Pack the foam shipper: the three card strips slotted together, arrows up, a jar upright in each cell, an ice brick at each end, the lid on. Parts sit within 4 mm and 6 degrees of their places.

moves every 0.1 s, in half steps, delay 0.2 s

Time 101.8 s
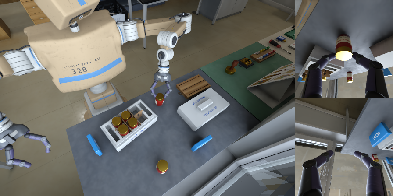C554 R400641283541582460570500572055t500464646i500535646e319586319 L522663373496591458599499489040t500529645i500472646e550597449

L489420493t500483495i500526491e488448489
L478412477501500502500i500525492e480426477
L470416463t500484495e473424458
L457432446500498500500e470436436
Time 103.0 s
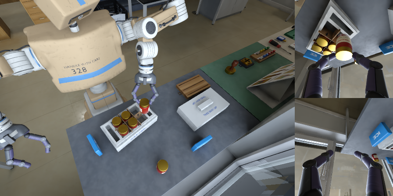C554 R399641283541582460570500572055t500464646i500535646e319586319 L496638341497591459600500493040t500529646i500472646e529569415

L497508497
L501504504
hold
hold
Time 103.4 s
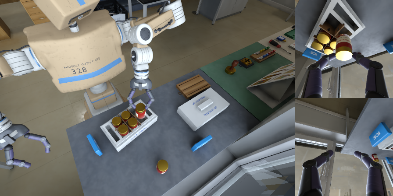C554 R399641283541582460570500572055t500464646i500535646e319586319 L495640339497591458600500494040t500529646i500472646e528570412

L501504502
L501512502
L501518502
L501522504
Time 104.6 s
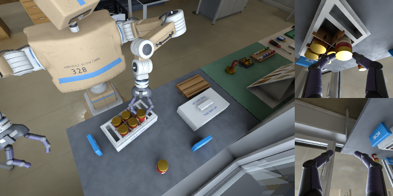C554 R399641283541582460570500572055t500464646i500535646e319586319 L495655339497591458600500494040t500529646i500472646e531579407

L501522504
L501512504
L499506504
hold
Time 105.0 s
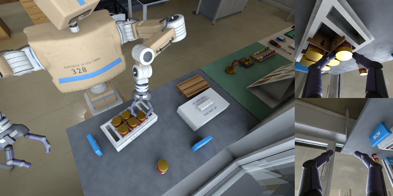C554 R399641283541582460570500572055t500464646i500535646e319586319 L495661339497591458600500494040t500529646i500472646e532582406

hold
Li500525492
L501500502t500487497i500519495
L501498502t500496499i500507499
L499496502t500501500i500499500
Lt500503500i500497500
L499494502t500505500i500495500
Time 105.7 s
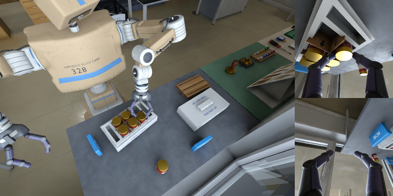C554 R399641283541582460570500572055t500464646i500535646e319586319 L495661339497591458600500494043t500530646i500471646e532582406

L501480504t500505500i500494500e495486504
L504468499498500501500e494480506
L514464471494498500500
L528468439492498500500t500502500i500497500
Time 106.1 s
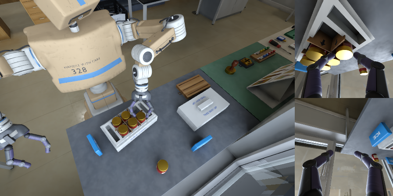C554 R399641283541582460570500572055t500464646i500535646e319586319 L495658339497591458600500494052t500535646i500466646e531580407

L539480415490498501500
L543490408487496500500
L544496405485496500500
L546500403484496501500
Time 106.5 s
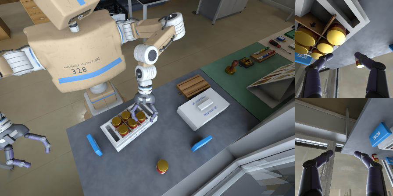C554 R399641283541582460570500572055t500464646i500535646e319586319 L501653324497588453600500495057t500537646i500463646e528581403

L544502403483496499500e468526457
L544502403483496499500
L544502403485496498500
L544504405485494500500
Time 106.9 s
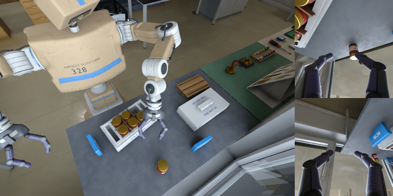C554 R399641283541582460570500572055t500464646i500535646e319586319 L511654302499583445600500498058t500537646i500463646e522587394

L537508422485496500500
L528510441487498500500
L516508470491498498500
L504506493
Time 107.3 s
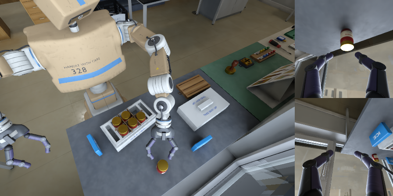C554 R399641283541582460570500572055t500464646i500535646e319586319 L520656282499578437600501500058t500537646i500463646e507597382

L501504502
L499502504
L498500507
hold
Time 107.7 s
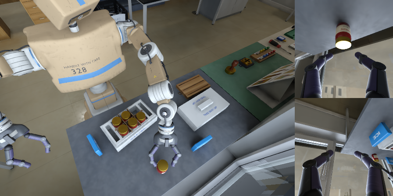C554 R399641283541582460570500572055t500464646i500535646e319586319 L521657280500577436600500501058t500537646i500463646e505600381

hold
hold
hold
L500508508
L498518509
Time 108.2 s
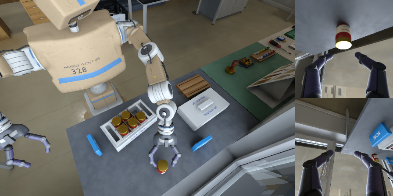C554 R399641283541582460570500572055t500464646i500535646e319586319 L521657280500577436600500501058t500537646i500463646e506600381

L498526509
L500528508t500494500i500506500
L500524508t500497500i500504500
L500514508t500489498i500517497
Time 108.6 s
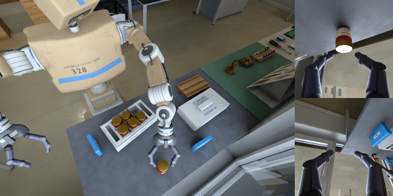C554 R399641283541582460570500572055t500464646i500535646e319586319 L521662281500577436600500501058t500537646i500463646e507602381

L500504508t500495500i500505500
Lt500496501i500500501
Lt500494499i500510498
Lt500483495i500527491
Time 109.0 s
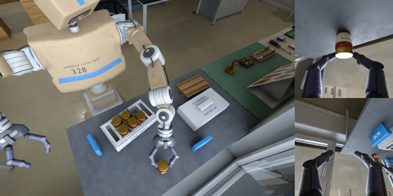C554 R399641283541582460570500572055t500464646i500535646e319586319 L521665281501577436600500501044t500530646i500470647e508603382

Lt500475491i500538484
Lt500478492i500534486
Li500532487
Lt500480493i500530489
L498498509t500481494i500528490
L499498511t500482495i500526491
Lt500483495
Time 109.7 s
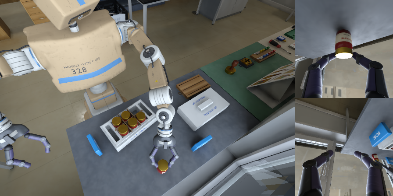C554 R399641283541582460570500572055t500464646i500535646e319586319 L521665281500577436600500501040t500528645i500473646e508603382

Li500525492
hold
hold
L500482506t500484495i500524492
L498462507
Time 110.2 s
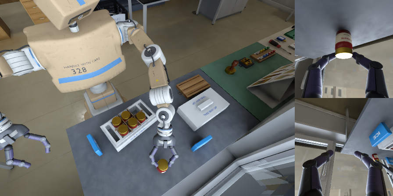C554 R399641283541582460570500572055t500464646i500535646e319586319 L521665282500577436600500501040t500529645i500472646e509603382

L494432514t500484496
L488414531500502500500
L478416553500504500500
L468426573500506500500e557434558
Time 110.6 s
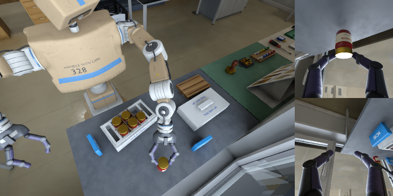C554 R399641283541582460570500572055t500464646i500535646e318586319 L519653284500577436600500501040t500529646i500473646e513594385

L460442587500508500500t500485496i500523493
L456460595502508501500
L453472600502508501500i500521494
L453482600502508501500t500486496
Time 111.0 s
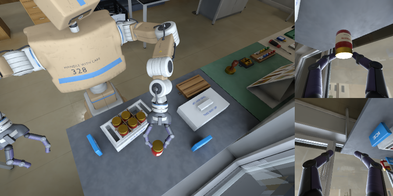C554 R399641283541582460570500572055t500464646i500535646e318586319 L510640303498576435600499496040t500529646i500472646e526583400

L453486600502510501500e533480555
L451488601501510502500e526480553
L452494602502510501500
L454496602502508501500
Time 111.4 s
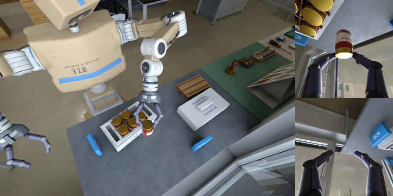C554 R399641283541582460570500572055t500464646i500535646e318586319 L501638322494576435600499490040t500529646i500472646e534578412

L453496600502508501500
L454498596502508501500
L460504581502508501500e504486528
L469508564502506499500e501488518
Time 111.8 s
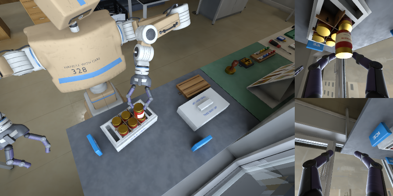C554 R399641283541582460570500572055t500464646i500535646e319586319 L491637342490576436599500485040t500529646i500472646e537575422

L484510536e502496508
L493510512502502501500
hold
L499502502
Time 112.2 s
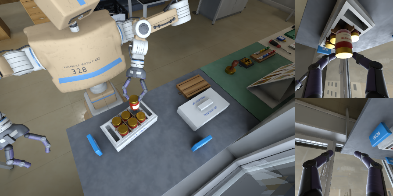C554 R399641283541582460570500572055t500464646i500535646e319586319 L486639350489577437598499482040t500529646i500472646e537574424

hold
L499498504
hold
hold
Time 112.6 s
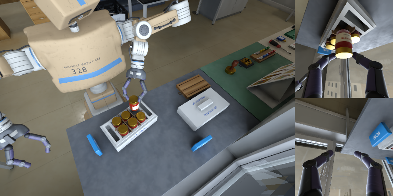C554 R399641283541582460570500572055t500464646i500535646e319586319 L486640350488577437598500482040t500529646i500472646e537574424

hold
hold
L500496500
hold
L500498500
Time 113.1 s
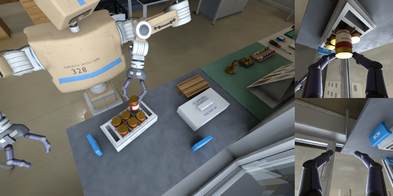C554 R399641283541582460570500572055t500464646i500535646e319586319 L486640350488577437598500482040t500529646i500472646e537574424

hold
hold
hold
L499502502
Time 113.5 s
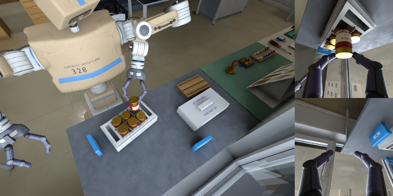C554 R399641283541582460570500572055t500464646i500535646e319586319 L486640350488577437598500482040t500529646i500472646e537574424

L498508501501500498500
L498516501
L500518500502500499500
L501520502
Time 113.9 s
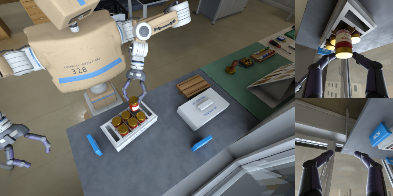C554 R399641283541582460570500572055t500464646i500535646e319586319 L486642350489577438598499481040t500529646i500472646e537575422

L501522504
L499528504
L499534504
L499536502
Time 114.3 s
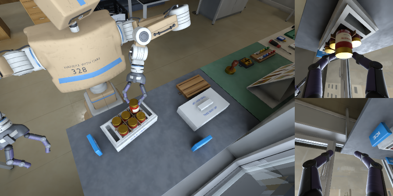C554 R399641283541582460570500572055t500464646i500535646e319586319 L486648350489578438598499481040t500529646i500472646e538579419

L501536502
L501534504
L501532504
L499524504e502516493
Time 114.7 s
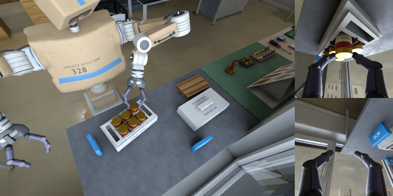C554 R399641283541582460570500572055t500464646i500535646e319586319 L486657349489578438598499481040t500529646i500472646e539585416

L499514502
L499504502
hold
hold
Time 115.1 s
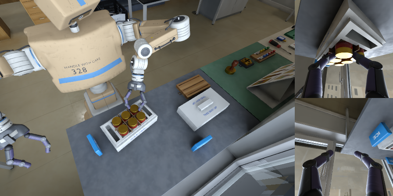C554 R399641283541582460570500572055t500464646i500535646e319586319 L486661349489578438598499481040t500529646i500472646e539587415

hold
Lt500493499i500510498
L501496502t500500501i500501500
Lt500502500i500498500
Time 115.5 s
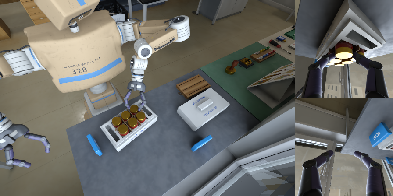C554 R399641283541582460570500572055t500464646i500535646e319586319 L486661350489578438598499481041t500529646i500472646e539587415

L499494502t500504500i500496500
L499482502t500506499i500494500
L504468501
L530464489500492500500t500502500
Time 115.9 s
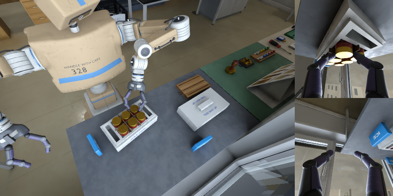C554 R399641283541582460570500572055t500464646i500535646e319586319 L486659349489578438598499481049t500534646i500468647e539586415

L559466474498486501500t500505500i500494500
L578478462498482501500t500516500i500483500
L591490456500478500500t500528500i500472500
L595496455500476500500i500476500e510510512
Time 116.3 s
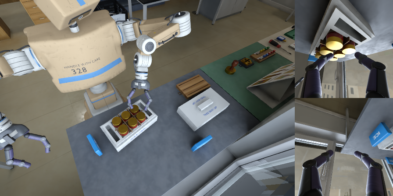C554 R399641283541582460570500572055t500464646i500535646e319586319 L497653344494578437599500490066t500542646i500460647e541585421

L595496455498476499500
L593496455498476499500
L592498458498476499500t500502500
L593498455498476499500t500501500
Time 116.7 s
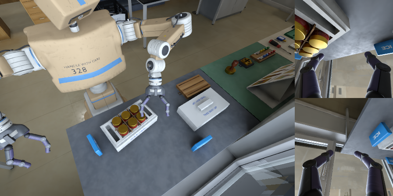C554 R399641283541582460570500572055t500464646i500535646e319586319 L518653334505578437600500507111t500565646i500437647e543587423

L595500455498476499500t500499500
L593500455498476499500t500499500e489506470
L592500453498476499500e483502463
L592498453498476499500
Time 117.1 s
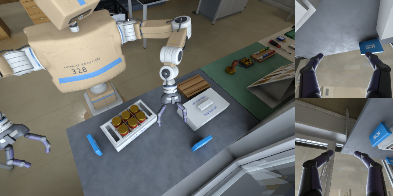C554 R400641283541582460570500572055t500464646i500535646e319586319 L538653324515577439597500524112t500565646i500436647e542590419

L591498456498476499500
L592500453498476499500
L589504454499478498500
L572504463499482498500
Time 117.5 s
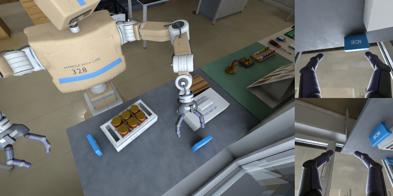C554 R399641283541582460570500572055t500464646i500535646e319586319 L559654314525577442592501540112t500565646i500436647e537592409

L549504475498486499500
L526508488
L507508496
L499504502499498498500
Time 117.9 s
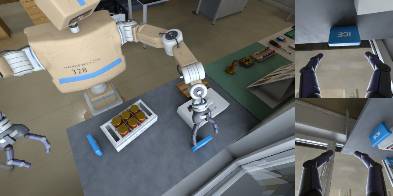C554 R399641283541582460570500572055t500464646i500535646e319586319 L571656308531577444587501549112t500565646i500436647e531596399

L499500502
hold
hold
L497498505
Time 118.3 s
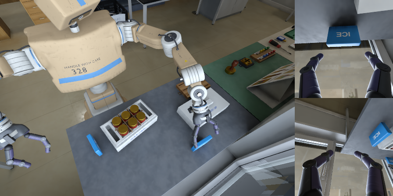C554 R399641283541582460570500572055t500464646i500535646e318586319 L571657307532577445587500550112t500565646i500436647e530597398

hold
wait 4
L497498505
hold
hold
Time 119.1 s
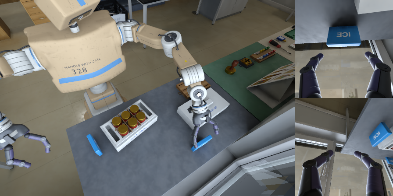C554 R399641283541582460570500572055t500464646i500535646e318586319 L571657308532577444587500550112t500565646i500436647e530597399

hold
L500504506
L498514507
L498526507
L498534507
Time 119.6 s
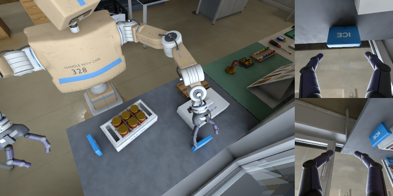C554 R399641283541582460570500572055t500464646i500535646e318586319 L571658308532577444587500550112t500565646i500436647e531597399

L498532507
L499524504t500494500i500505500
L499516504t500494501i500503501
L499508504t500488502i500517502
